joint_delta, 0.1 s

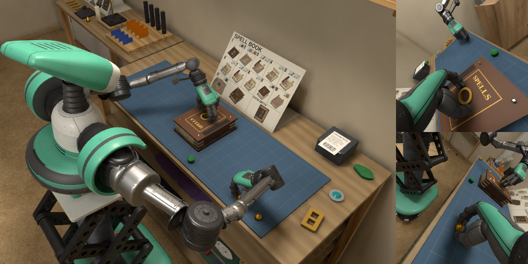R joints 84 82 -94 93 126 -71 -91, 406 -370 24, 0 0 -100, -1 100 0, 19, tips 15 28 124, 24 63 125, 6 62 125, -10 43 56, -22 41 51. L joints 64 12 -42 72 74 -88 -51, 545 -12 92, 1 -1 -100, 4 100 -1, 48, tips 15 -15 124, 23 -78 125, 6 -78 125, -10 -40 64, -22 -39 59. Torso joints 258. Base. Camera -193 -859 1081, 46 56 -70, 77 -63 0

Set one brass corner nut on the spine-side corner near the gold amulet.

R517512519515496474524485t500507498i499496499m500497499r500500500l500500500 L500518513540500492538492t500496500i500504500m500505500r500500502l500500501 B500500500
